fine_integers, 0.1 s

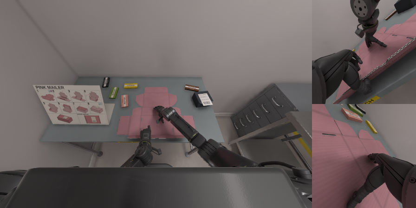R 505 -25 2, 1 0 -100, 89 46 1, 81, tips 15 -27 95, 21 112 91, 4 118 96, -13 112 91, -29 99 77. L 339 47 55, 30 1 -95, -95 -1 -30, 29, tips 11 -10 91, 13 -67 92, 5 -37 62, -8 -33 55, -18 -33 50. Base. Head 0 56. Camera 118 1 736, 56 0 -83, 0 -100 0
50542,-2513,196,16298,26771,82,8060,1467,-2720,9457,2076,11211,9050,373,11773,9618,-1336,11204,9058,-2944,9894,7690,33937,4749,5499,-20695,20405,-3091,2907,1112,-1041,9074,1291,-6748,9164,506,-3668,6239,-846,-3345,5529,-1822,-3295,5010,0,0,0,-7,9762

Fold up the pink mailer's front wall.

50307,-2669,-976,16339,26790,66,8060,1825,-2311,9763,2080,11220,9046,511,11134,10061,-1343,11217,9048,-2949,9896,7688,37405,4062,6575,-21232,21139,-1977,2652,1332,-1177,8928,1287,-6724,9163,506,-3696,6262,-787,-3354,5540,-1803,-3294,5038,-1,-10,-1,-3,9761
